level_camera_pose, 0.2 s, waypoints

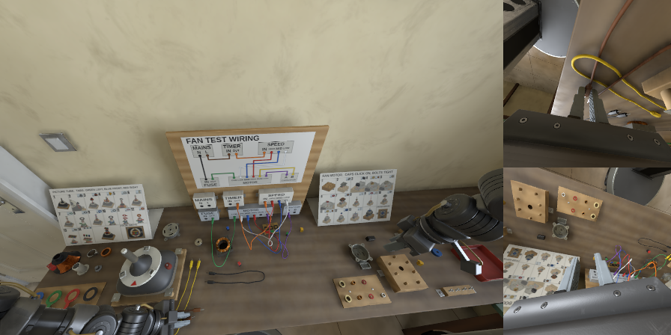R 426 512 224, -12 98 16, -84 -1 -55, 28. L -247 843 89, 51 84 16, -29 0 96, 11. Base. Camera 864, 0 67 75, 100 0 0
R607628306488598516416499445028 L438711272551584516471500596011 B500500500

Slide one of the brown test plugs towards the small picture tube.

R607628306487598516416498446028 L436710274552583519465500594000
